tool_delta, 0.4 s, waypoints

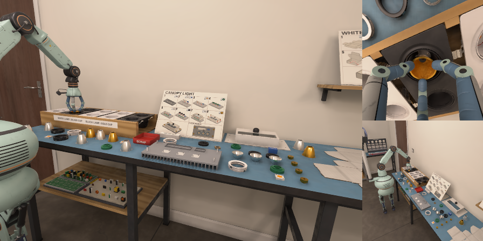R -713 233 1268, 0 100 -1, -33 0 94, 39, tips 0 -26 146, 24 14 146, -24 14 147. Base. Camera 1150, 1 22 98, 100 -3 0

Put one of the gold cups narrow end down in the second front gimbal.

R500502516499500500485t500502499i496498499m504498498 B500500500
